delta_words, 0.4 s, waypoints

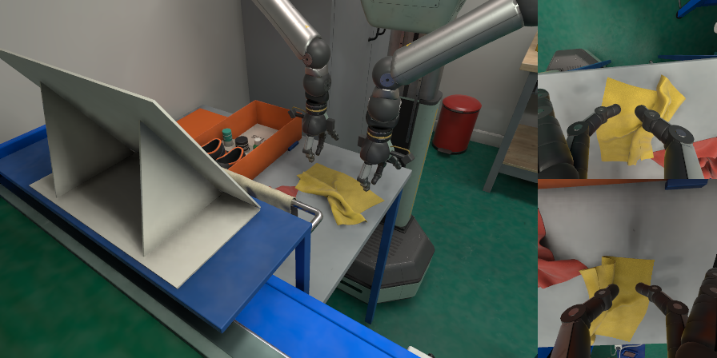R 110 632 935, 0 100 0, 57 0 82, 23, tips 0 -21 145, 23 103 129, 0 19 147, -23 102 130. L 249 632 782, -1 100 0, -71 0 -70, 19, tips 0 20 145, 23 -102 129, 0 -17 146, -23 -102 130. Base. Camera 711, -3 61 79, 100 5 0

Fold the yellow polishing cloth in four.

R right 18 down 21 away 38 tipaway 0 close 1t500500500i500499500m500499500r500500500 L right 28 down 19 away 17 cw 5 open 2t500501500i500499500m500498501r500500500 B500500500
